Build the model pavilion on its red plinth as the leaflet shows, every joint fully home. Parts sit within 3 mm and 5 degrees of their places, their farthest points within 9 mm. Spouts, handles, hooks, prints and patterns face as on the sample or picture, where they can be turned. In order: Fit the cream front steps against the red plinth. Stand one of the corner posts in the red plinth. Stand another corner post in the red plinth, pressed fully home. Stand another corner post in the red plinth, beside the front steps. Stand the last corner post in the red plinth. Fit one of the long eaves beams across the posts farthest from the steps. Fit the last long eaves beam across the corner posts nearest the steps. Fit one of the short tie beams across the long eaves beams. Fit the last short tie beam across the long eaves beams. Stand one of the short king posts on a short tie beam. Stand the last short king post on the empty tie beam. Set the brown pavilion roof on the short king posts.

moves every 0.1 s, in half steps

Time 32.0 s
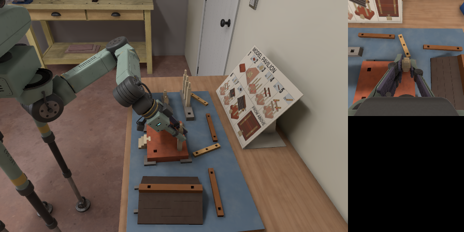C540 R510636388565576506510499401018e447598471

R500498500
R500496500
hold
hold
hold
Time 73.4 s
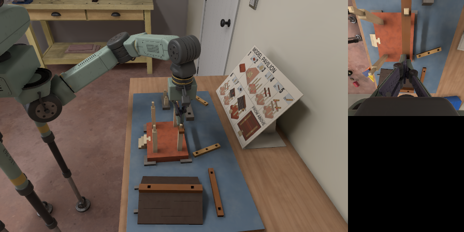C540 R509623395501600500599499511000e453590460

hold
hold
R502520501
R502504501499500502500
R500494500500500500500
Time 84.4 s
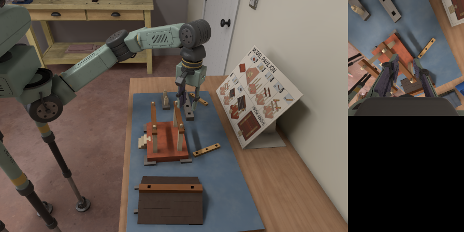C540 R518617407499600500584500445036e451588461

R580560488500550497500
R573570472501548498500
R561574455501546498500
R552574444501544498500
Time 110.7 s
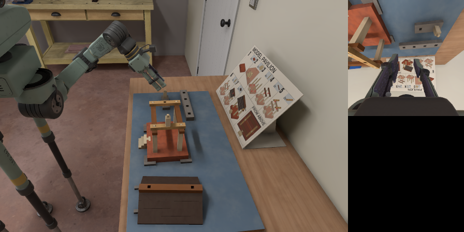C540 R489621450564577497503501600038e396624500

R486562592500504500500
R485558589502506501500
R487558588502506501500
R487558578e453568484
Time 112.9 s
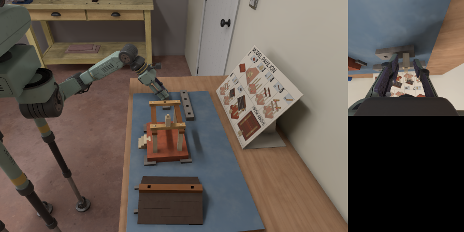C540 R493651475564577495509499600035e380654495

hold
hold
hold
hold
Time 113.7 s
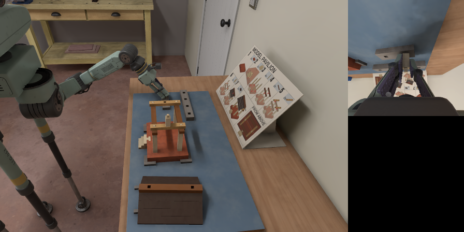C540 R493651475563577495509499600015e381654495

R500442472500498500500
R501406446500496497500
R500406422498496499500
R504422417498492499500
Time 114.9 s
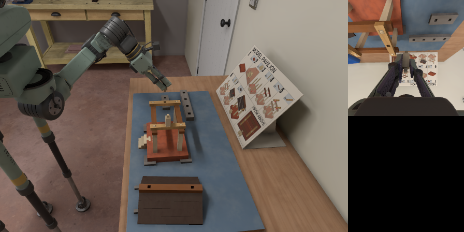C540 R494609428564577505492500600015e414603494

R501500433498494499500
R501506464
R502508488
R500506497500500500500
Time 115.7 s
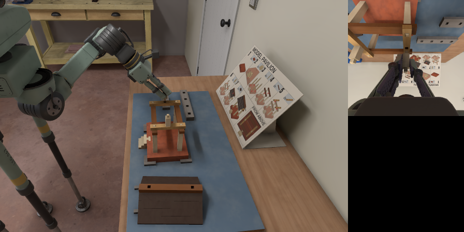C540 R494611418564577507489500599015e419597490

hold
R500508503
R499514504498500499500
R500514503
R502514501
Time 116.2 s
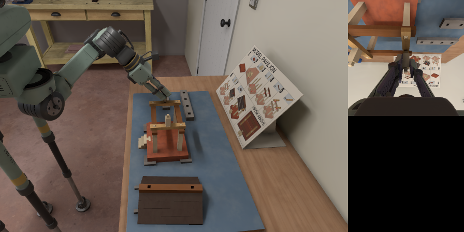C540 R494613419564576506489501599015e418599491

R500518500
R499524502502500501500
R502534504501500506500
R503536503
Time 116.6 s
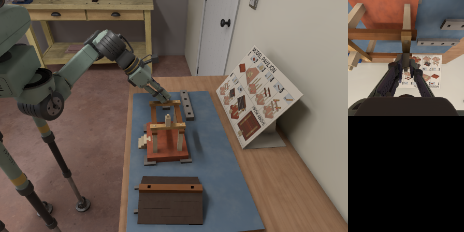C540 R494616418565576506489501599015e418600492

R503534503501500508500
R503536503
R503538503
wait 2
R502520501501500506500
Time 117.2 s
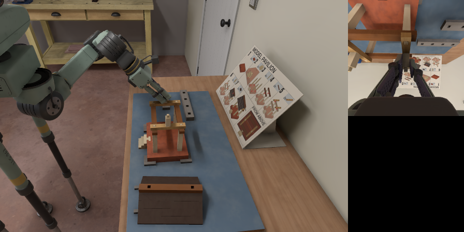C540 R494616418565576506489502599015e418601492

R502506501502500501500
R502502501500500500500
R502502501500500500512
R502500501
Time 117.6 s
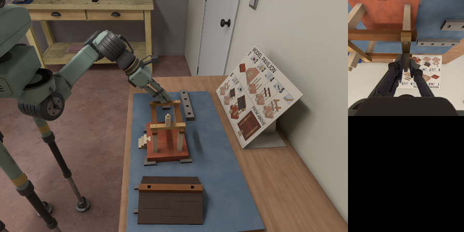C540 R494616418565576506489502599016e418600492

hold
R500498500
hold
hold
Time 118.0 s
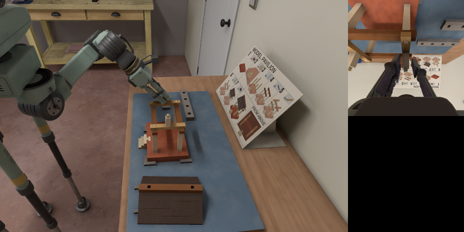C540 R494616419565576506489501599027e418600492

hold
R500490500
R498474499
R499450494500500503500
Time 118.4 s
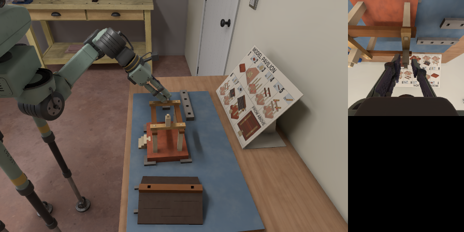C540 R494612418565576506489501599027e418599491

R503434484499500504500
R506444455498502512500
R508464428500502518511
R510486410501502524500
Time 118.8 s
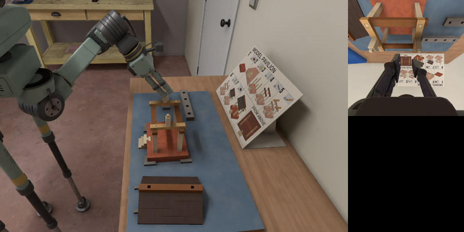C540 R495601407557582505490501599031e426587483

R512496401500504526500e579454420
R512502398498504527500
R512502398498504527500
R510502397500504526500
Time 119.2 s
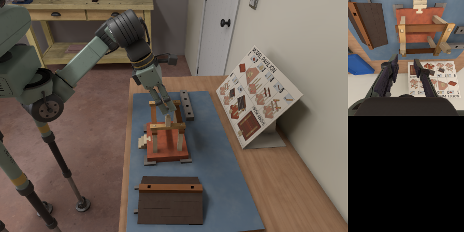C540 R497602386539592504493499600038e442578465

R510504397500506526500
R512518401498506527500
R511536408497504526500e558516418
R509554411496504523500e556528424
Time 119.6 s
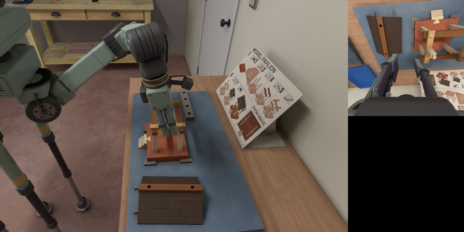C540 R499607365519598502496499600038e454576444

R509566417496504520500e549534432
R508570421497504519500e544538435
R509572424497502519500
R508576434497502516500
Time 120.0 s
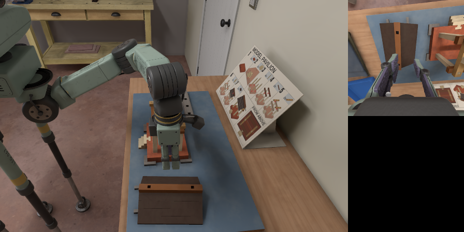C540 R501622348505600501498499600038e464584429

R505578447497502513500
R502560470
R502534491499500502500
R500516500
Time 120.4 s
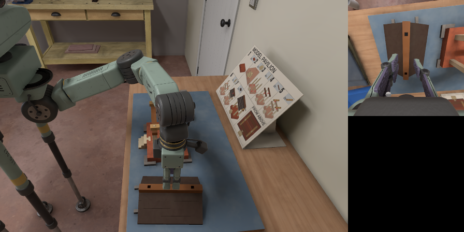C540 R502633342500600500499500600038e468591424

R500508500
R500504500
hold
hold
hold
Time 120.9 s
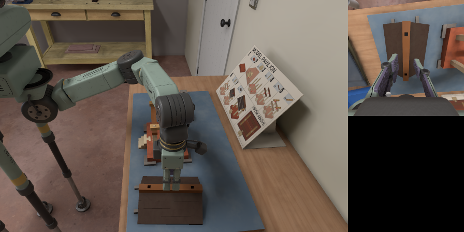C540 R502634342500600500499500600038e468591424

R500518500500502500500
R500538500
R502548501
R502542501
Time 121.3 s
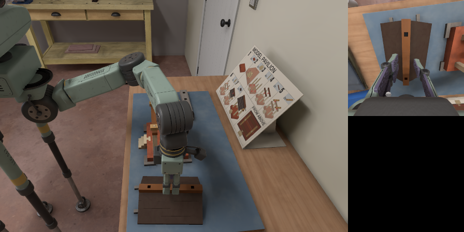C540 R502640342500600500500500600038e469594425

R500530500
R500518500500500500469
R500510500
hold
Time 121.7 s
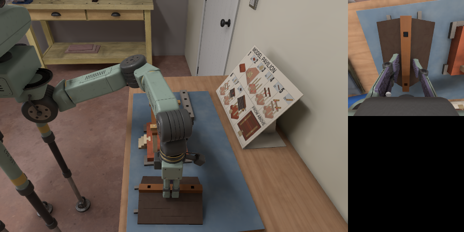C540 R502645342500600500500500600030e469596426

R500502500
hold
hold
R500488500
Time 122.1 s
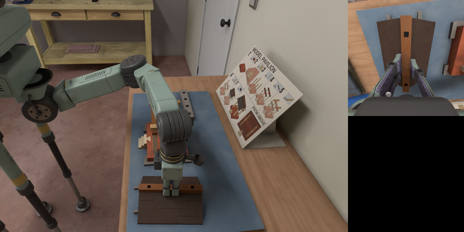C540 R502645342500600500500500600020e469596426

R500472500
R500442500
R500418500
R496406502500502500500
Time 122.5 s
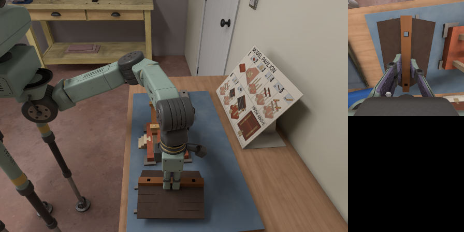C540 R502634343500600500500500600019e468591424

R489406507500508500500
R471404520498522496500
R452402536495536491500e475466542
R443404549496546486500
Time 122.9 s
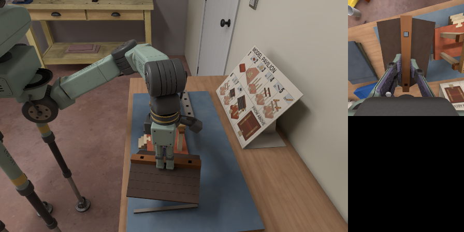C540 R496614347503600498515502599019e464582428

R444408558496550486500
R453416565500550487500
R464418571503548490500
R477420577505550494500
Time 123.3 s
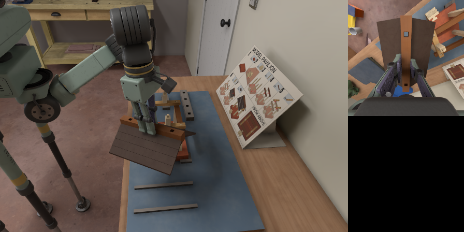C540 R486594360512599494550499587019e457577440

R491428583508552496500e463472542
R506444593513556497500e449464549
R519468596514558496500e447470552
R532490599514562496500e454490555
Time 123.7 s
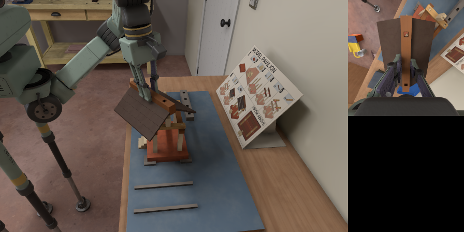C540 R486583379513599496580492559019e447572451

R540512596513560497500e469506553
R541538589512558505500e483524548
R537560580511554509500e493536543
R528572557508538512500e503542534
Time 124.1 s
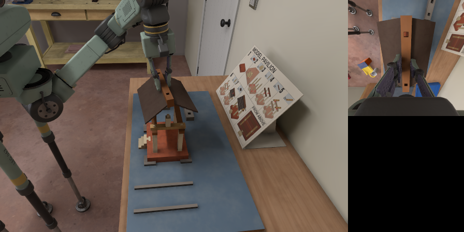C540 R495590398510600498598491520019e443576461

R514566530504520511500
R502548510503508513500
R499530502501502511500
R500516500
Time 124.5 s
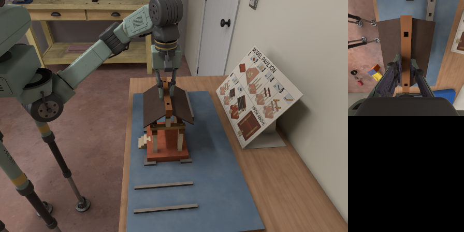C540 R496601402501600500599499511019e445582464

R500508500500500503500e498498499
hold
R500500500
hold
hold
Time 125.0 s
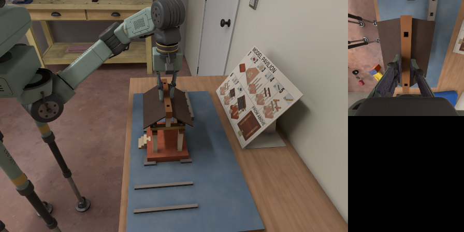C540 R497602402499600500599501511019e445582464

R501504498
R501510498
R501512498
R500512500498500499500
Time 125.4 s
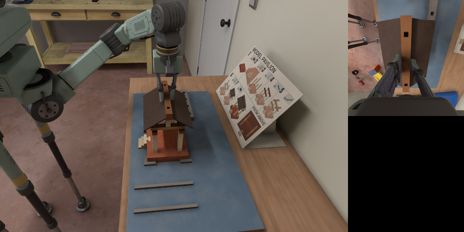C540 R497604402499600500599500511019e445583464

R500518500
R502526501
R502530501
R502530501
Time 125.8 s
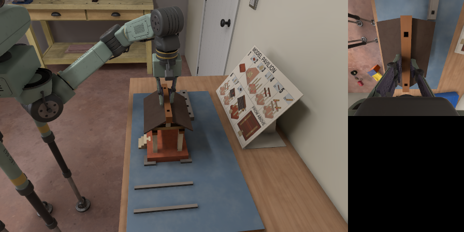C540 R497607402501600500599499511019e445585466

R503534500
R504538501
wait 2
R503520500502500501500
R500506500500500500500
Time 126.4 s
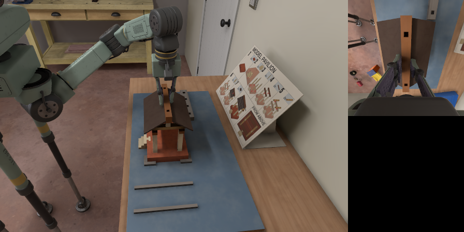C540 R496607402501600500599499511019e445585466

R500502500
R500500500500500500511
hold
R500498500
